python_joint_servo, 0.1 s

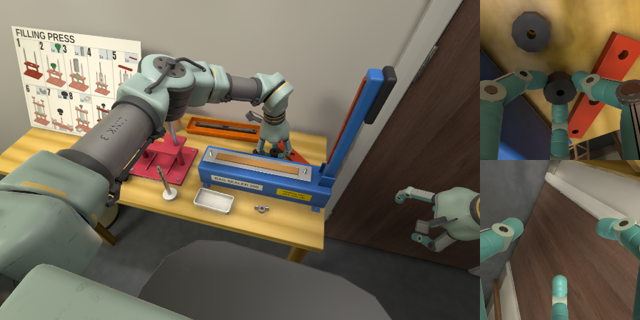R joints 84 69 -97 130 -140 76 -137, 453 -292 988, 40 13 -91, 91 2 41, 80, tips 0 -48 147, 42 24 147, -42 24 147. L joints 87 11 -114 59 -99 70 36, 625 65 898, 8 -10 -99, 99 15 6, 28, tips 0 22 146, 19 -11 146, -19 -11 146. Torso joints 445. Base. Head 17 50. Camera 100 21 1476, 61 19 -77, 29 -96 0
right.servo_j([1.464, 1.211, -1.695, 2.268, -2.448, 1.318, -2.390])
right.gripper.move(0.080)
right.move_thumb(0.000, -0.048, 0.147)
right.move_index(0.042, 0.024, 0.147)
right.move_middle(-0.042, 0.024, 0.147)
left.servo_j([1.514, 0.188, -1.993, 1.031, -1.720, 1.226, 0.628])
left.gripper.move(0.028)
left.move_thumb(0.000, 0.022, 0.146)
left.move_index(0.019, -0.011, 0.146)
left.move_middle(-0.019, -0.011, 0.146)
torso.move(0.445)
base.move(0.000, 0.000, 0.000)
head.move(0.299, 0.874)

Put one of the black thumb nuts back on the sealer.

right.move_thumb(0.000, -0.049, 0.147)
right.move_middle(-0.042, 0.023, 0.147)
left.servo_j([1.535, 0.192, -1.991, 1.045, -1.716, 1.244, 0.627])
left.gripper.move(0.013)
left.move_thumb(0.000, 0.014, 0.143)
left.move_index(0.009, -0.005, 0.141)
left.move_middle(-0.010, -0.006, 0.142)
head.move(0.297, 0.873)
